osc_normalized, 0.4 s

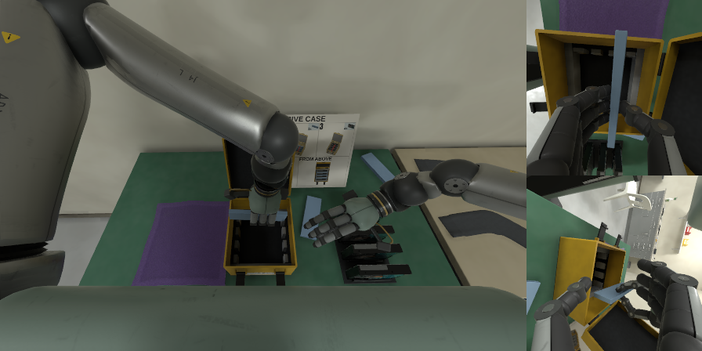R 283 -142 1018, -29 83 -48, -25 42 87, 66, tips 0 -43 145, 23 42 146, 0 41 147, -23 41 146. L 352 4 990, 0 9 -100, 100 0 0, 8, tips 0 14 144, 23 -12 146, 0 -11 146, -23 -11 146. Base. Head 0 55. Camera 125 -2 1505, 57 0 -82, 0 -100 0

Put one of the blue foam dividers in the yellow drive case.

[0.004, -0.001, -0.001, 0.000, 0.000, 0.000, -0.05, 0.000, 0.000, 0.000, 0.000, 0.000, 0.000, 0.000, 0.000, 0.000, 0.000, 0.000, 0.000, 0.057, -0.019, -0.302, 0.005, 0.002, 0.009, 1.00, 0.000, 0.000, 0.000, 0.000, 0.000, 0.000, 0.000, 0.000, 0.000, 0.000, 0.000, 0.000, 0.000, 0.000, 0.000, 0.000, 0.000]
